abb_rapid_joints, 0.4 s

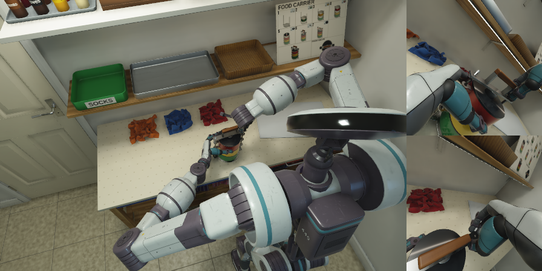R joints 112 21 -110 124 66 -103 148, 534 -6 1019, 0 -1 -100, 71 -71 0, 19, tips 21 36 153, 34 74 154, 8 76 155. L joints 18 61 -43 124 136 10 -11, 517 107 937, 19 -95 -26, -98 -20 0, 111, tips 21 5 154, 30 -128 154, 6 -125 155. Torso joints 530. Base. Camera -160 389 2036, 56 -14 -81, -27 -96 -2
T_ROB_R: MoveAbsJ [112.1,21.3,-110.4,123.8,65.8,-103.4,147.9], vmax, fine, tool0;
T_ROB_R: g_MoveTo 18.8;
T_ROB_R: Set_thumb [21.2,35.9,152.7];
T_ROB_R: Set_index [34.3,73.8,154.5];
T_ROB_R: Set_middle [8.5,76.3,154.6];
T_ROB_L: MoveAbsJ [17.7,60.6,-43.2,123.8,136.4,10.5,-10.8], vmax, fine, tool0;
T_ROB_L: g_MoveTo 110.5;
T_ROB_L: Set_thumb [21.3,4.5,154.0];
T_ROB_L: Set_index [29.8,-127.5,154.0];
T_ROB_L: Set_middle [6.3,-125.3,154.8];
Set_torso [529.8];
Set_base [0.0,0.0,0.0];

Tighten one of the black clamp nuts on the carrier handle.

T_ROB_R: MoveAbsJ [112.0,21.2,-110.3,123.7,65.9,-103.3,147.9], vmax, fine, tool0;
T_ROB_R: g_MoveTo 28.3;
T_ROB_R: Set_thumb [20.7,29.3,152.9];
T_ROB_R: Set_index [33.7,81.2,154.9];
T_ROB_R: Set_middle [8.4,83.0,155.1];
T_ROB_L: MoveAbsJ [17.7,60.5,-43.2,123.8,136.3,10.7,-10.9], vmax, fine, tool0;
T_ROB_L: g_MoveTo 95.6;
T_ROB_L: Set_thumb [21.5,-7.9,156.0];
T_ROB_L: Set_index [28.9,-120.5,156.0];
T_ROB_L: Set_middle [5.3,-120.3,155.8];
